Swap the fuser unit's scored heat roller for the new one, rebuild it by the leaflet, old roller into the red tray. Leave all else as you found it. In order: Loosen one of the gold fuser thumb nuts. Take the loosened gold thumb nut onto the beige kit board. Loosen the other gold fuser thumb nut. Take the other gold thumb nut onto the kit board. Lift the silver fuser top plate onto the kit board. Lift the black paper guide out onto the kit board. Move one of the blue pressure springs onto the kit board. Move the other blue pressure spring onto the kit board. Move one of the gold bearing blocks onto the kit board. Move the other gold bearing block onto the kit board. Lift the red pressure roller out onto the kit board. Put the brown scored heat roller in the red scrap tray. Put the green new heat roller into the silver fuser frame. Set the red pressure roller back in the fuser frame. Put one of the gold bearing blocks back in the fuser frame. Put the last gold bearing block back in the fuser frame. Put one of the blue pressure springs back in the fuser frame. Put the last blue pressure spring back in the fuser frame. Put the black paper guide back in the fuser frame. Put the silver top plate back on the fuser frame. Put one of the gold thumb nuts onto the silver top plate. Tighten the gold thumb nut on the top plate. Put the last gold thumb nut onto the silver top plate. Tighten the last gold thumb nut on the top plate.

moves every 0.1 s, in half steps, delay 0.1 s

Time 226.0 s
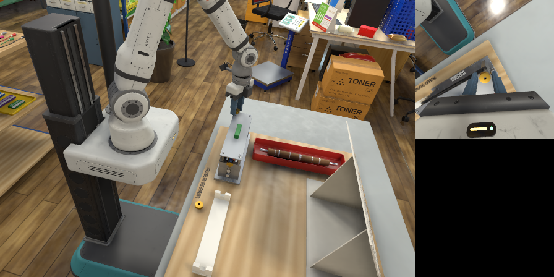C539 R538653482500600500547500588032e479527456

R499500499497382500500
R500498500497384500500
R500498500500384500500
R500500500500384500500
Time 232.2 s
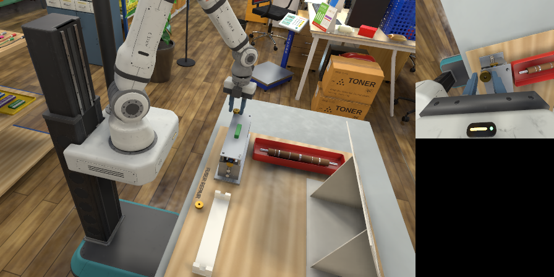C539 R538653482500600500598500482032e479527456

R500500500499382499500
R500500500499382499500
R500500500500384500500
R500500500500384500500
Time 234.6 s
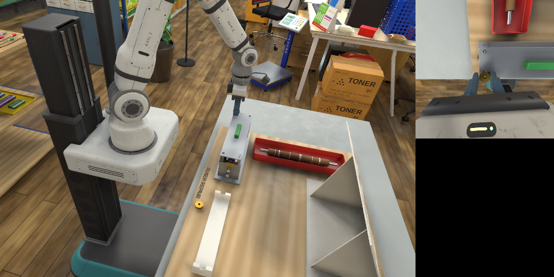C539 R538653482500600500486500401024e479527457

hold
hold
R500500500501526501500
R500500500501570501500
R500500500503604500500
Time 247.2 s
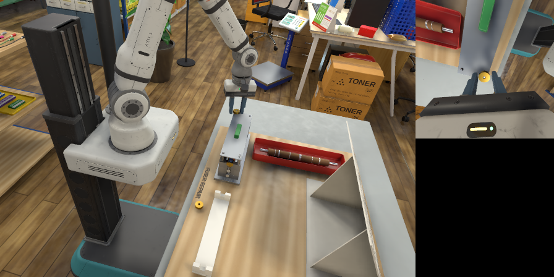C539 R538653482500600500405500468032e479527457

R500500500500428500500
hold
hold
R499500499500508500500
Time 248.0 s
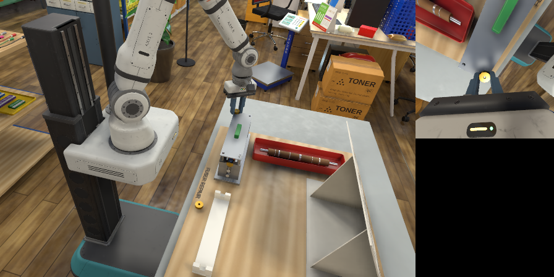C539 R538654482500600500401500486023e479527457

R499500499501612501500
R499500499501612501500
R497500500501612501500
R497500500501612501500
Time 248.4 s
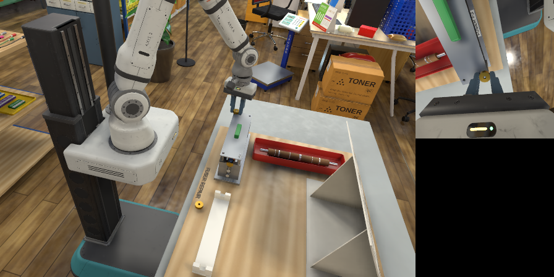C539 R538654482500600500421500561023e479527457

R497500500501612501500
R497500500501614501500
R497500500501614501500
R497500500501608501500
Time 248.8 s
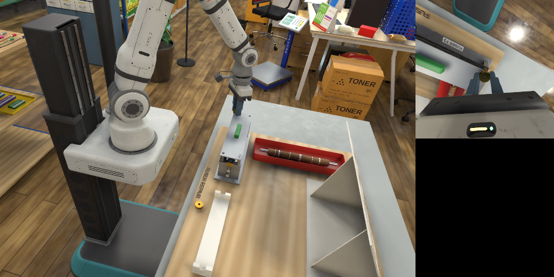C539 R538654482500600499489501599023e479527457

R497500500503588500500
R496500502503568500500
R496500502503558500500
R496500502501556501500
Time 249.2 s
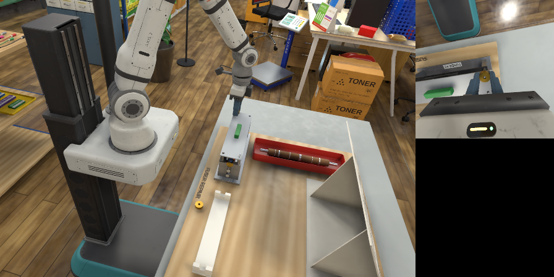C539 R538654481501600499542501591023e479527457

R496500502503554500500
R496500502503554500500
R496500502501554501500
R496500502501554501500
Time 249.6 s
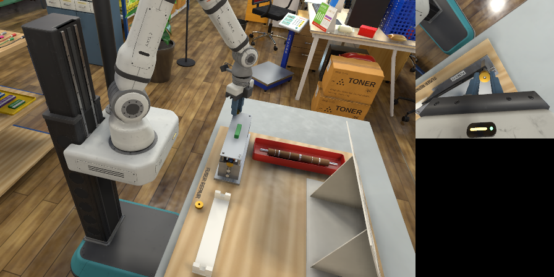C539 R538654481501600499573500569023e479527457

R496500502504554501500
R497498503504556501500
R497498503501556501500
R497498503500554500500
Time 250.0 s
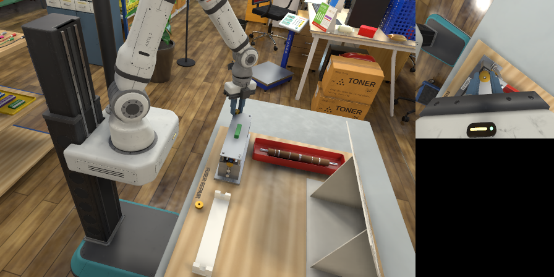C539 R538654481500600500591500541023e479527457

R500500500500496500500
hold
hold
hold
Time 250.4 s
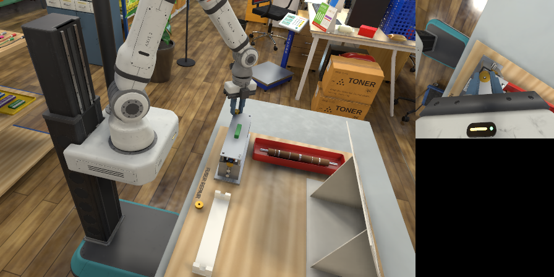C539 R538654481500600500592500538023e479527457

hold
R500500500500498500510
hold
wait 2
R500498500
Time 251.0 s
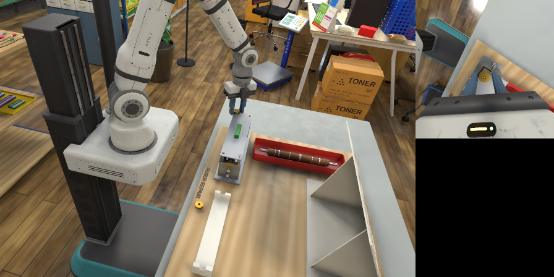C539 R538654481500600500592500539033e480527457

R499484501
R499466499
R492462485500488500500
R488472464500470500500
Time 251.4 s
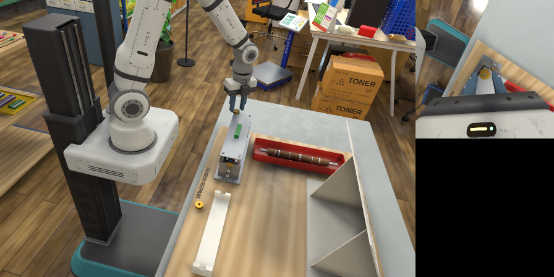C539 R538648480500600500591500542033e475525455

R478486436500458500500
R470492409500452500500
R464496392500450500500
R462498388499450499500
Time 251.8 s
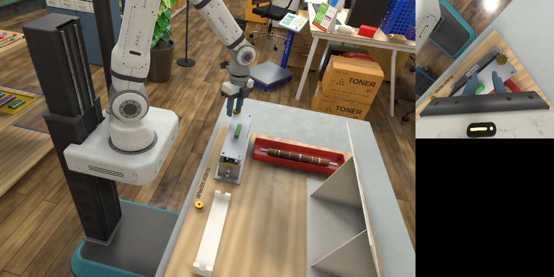C539 R532646463500600501572499569033e467523448

R462502388497452500500
R462504388497454500500
R462508388497456500500
R462510388497456500500
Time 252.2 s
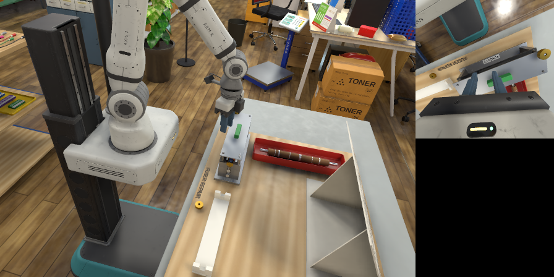C539 R524647441500600501545499589033e459521442

R462514388497456500500
R462518388497456500500
R462522388497454500500
R464528389497454500500
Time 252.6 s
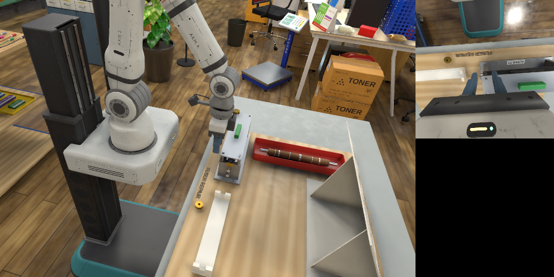C539 R517650421500600501519499598033e458521440

R464536392496454502500
R466546396496454502500
R469560408497454500500
R473574420497456500500
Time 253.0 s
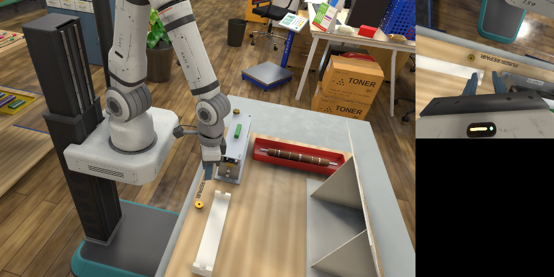C539 R510658399500600501485499599033e464523431

R483574448497466500500
R494564475497480500500
R498538493497492500500
R499516499
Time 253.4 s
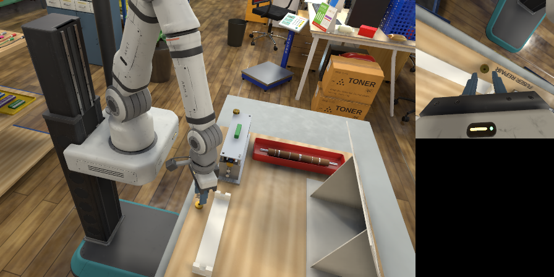C539 R507673390500600501465499594033e477529416

hold
hold
R500514500
R500530500
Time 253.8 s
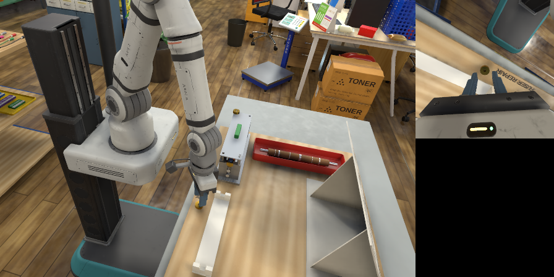C539 R506673390500600500465500594033e477529416

R500538500
R501534499
R500524500
R500512500500500500482
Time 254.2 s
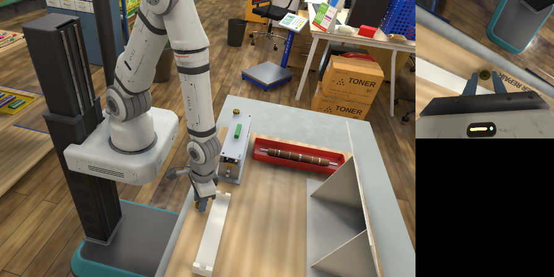C539 R506681390500600500465500594033e484534410

R500504500
hold
hold
R500498500
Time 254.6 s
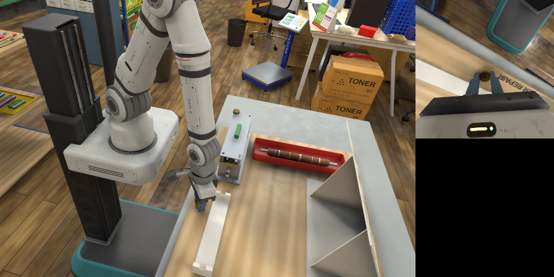C539 R506681390500600500465500594023e484534409

R500482500500494500500
R502464504500484500500
R513446515500454500500
R528434529499426501500
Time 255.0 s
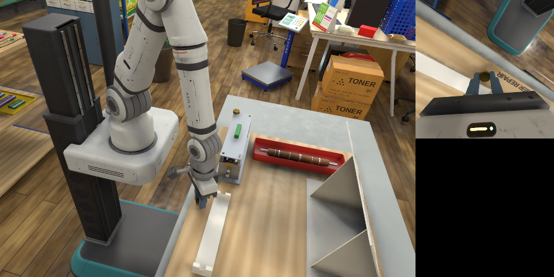C539 R507675391500600500451500587023e480530415

R539430540499408501500
R545430548500404500500
R551434551501404499500
R553438552500404500500
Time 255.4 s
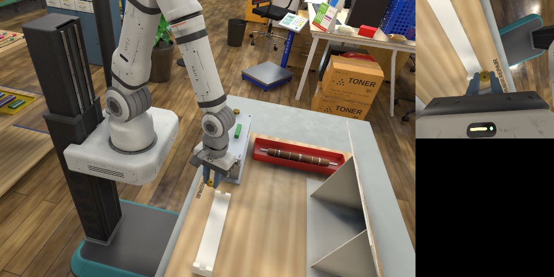C539 R515662399500600499410500544023e473526425

R553444552500404500500
R551448554500402500500
R553454552501402499500
R551462551501404501500
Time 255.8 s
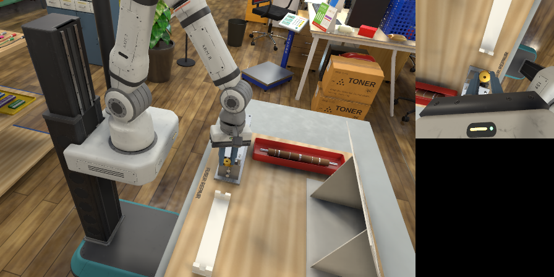C539 R527649411500600499406500467023e468523435

R547474547501406501500
R539488540500410500500
R525504526501430499500
R513516512501454499500
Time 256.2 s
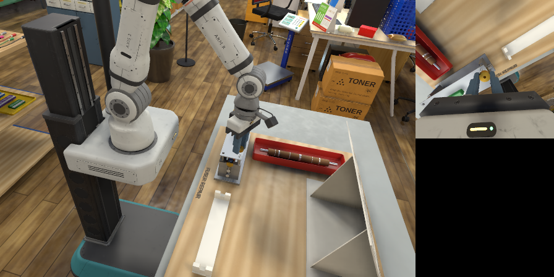C539 R536646419500600500443499418023e470524437

R504514504501478499500
R501506501
hold
R500500500500500500500
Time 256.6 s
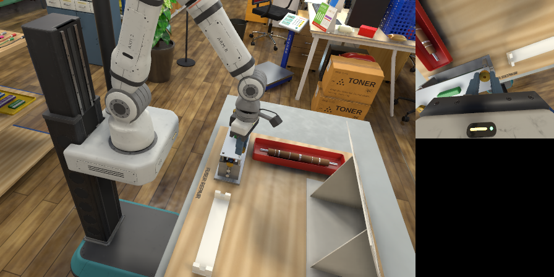C539 R536648420500600500451500413023e472524436

hold
R499502499
R499506499
R499510499
R500512500
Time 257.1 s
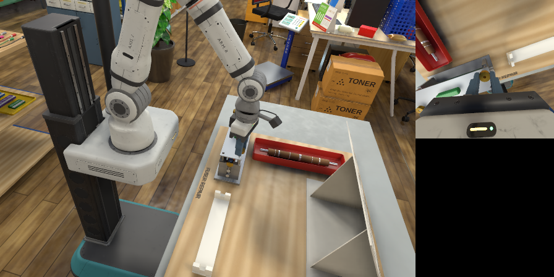C539 R536650420500600500451500413023e473524436

R500512500
R500512500
R500510500
R500510500
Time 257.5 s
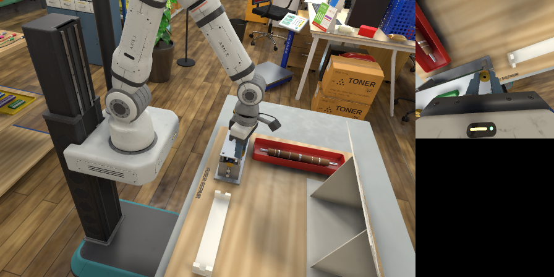C539 R536652420500600500451500413023e474525436

R500512500
hold
R500500500
hold
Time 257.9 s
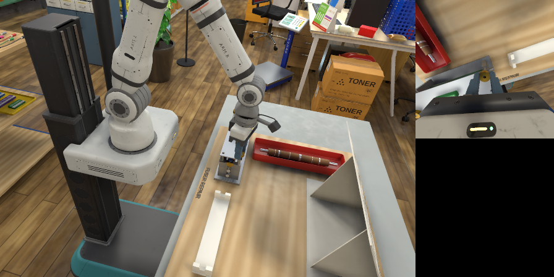C539 R536653420500600500451500413023e475525435

hold
hold
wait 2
R500500500500550500500
R500500500500598500500
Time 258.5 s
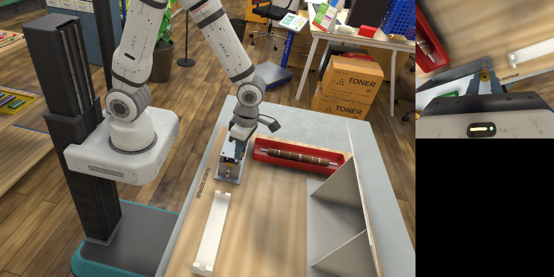C539 R536653420500600500440500420023e475525435

R500500500501620501500
R500500500501622501500
R500500500500624500500
R497500500500624500500
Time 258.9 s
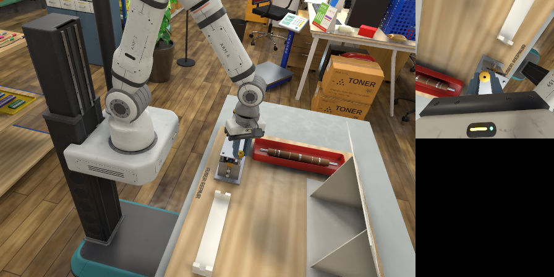C539 R536653420500600500401500483023e475525436

R497500500503624500500
R497500500503622500500
R497500500501622499500
R497500500501624501500
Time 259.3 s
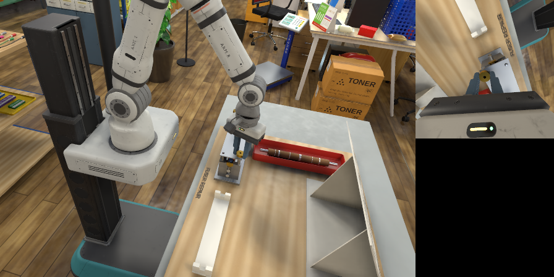C539 R537653420500600500433500574023e476525436

R497500500503624500500
R496500502503622500500
R496500502503622500500
R496500502503624500500
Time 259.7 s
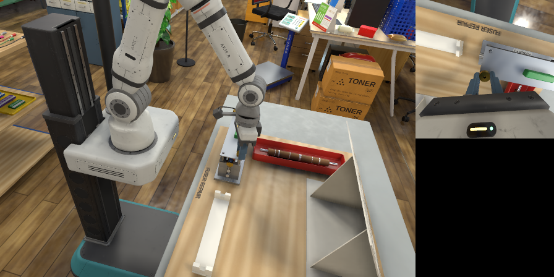C539 R537653420500600499515501599023e476525436

R496500502503624500500
R497500503503624500500
R497500503503622500500
R497500503503622500500
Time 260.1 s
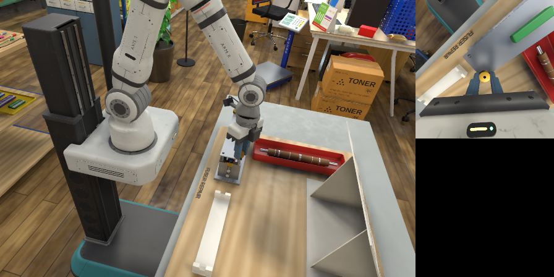C539 R537653419500600499586501551023e476525436

R497500503504624498500
R497500503504624498500
R499500504503622497500
R499500504501622499500
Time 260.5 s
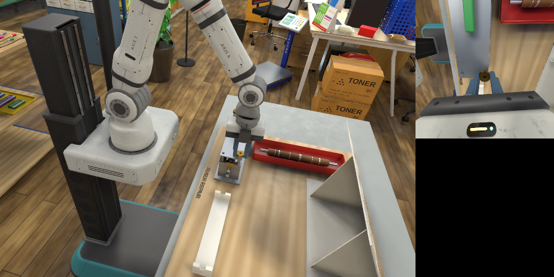C539 R536653419500600500597500475023e476525435

R499500504501624499500
R499500504501624499500
R500500503501622499500
R500500503501614499500
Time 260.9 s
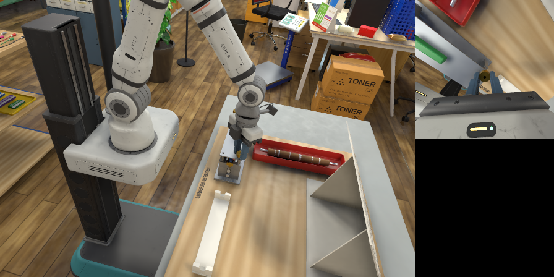C539 R536653419499600499532500405023e476525435

R500500503501574499500
R501500501501530499500
hold
hold
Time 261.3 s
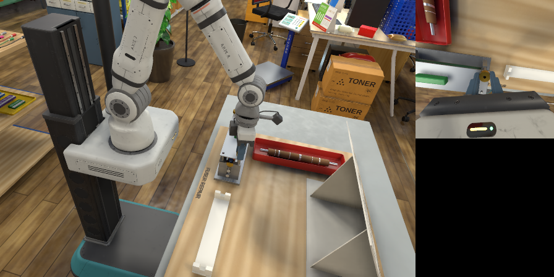C539 R536653420499600500499500400023e476525435

R500500500501500499510
R500500500501500499509
hold
hold
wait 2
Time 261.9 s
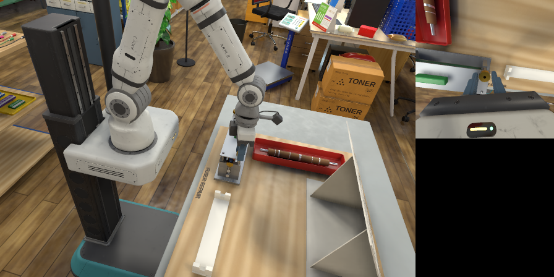C539 R536653420500600500499500400032e476525435

R499500501500492500500
R500500503500452500500
R501500501500410500500
R500500500500388500500
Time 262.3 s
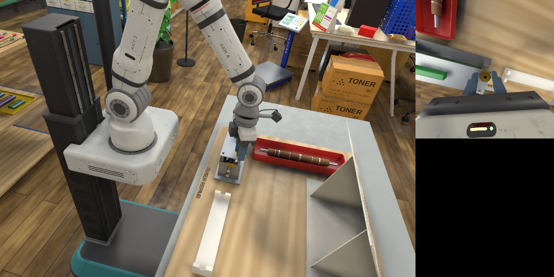C539 R536653420500600500531500405032e476525435

R500500500499384499500
R500498500499382499500
R500498500499382501500
R500500500499384501500
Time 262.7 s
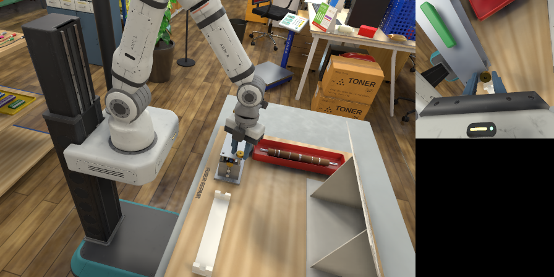C539 R536653420500600500592500460032e475525435

R500502500500384500500
R500500500500384500500
R500500500500382500500
R500500500497382500500
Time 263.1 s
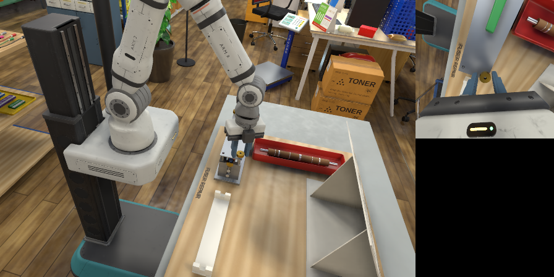C539 R536653420500600500595500532032e476525435

R500500500497384500500
R500498500500384500500
R500498500500384500500
R499500499500384500500
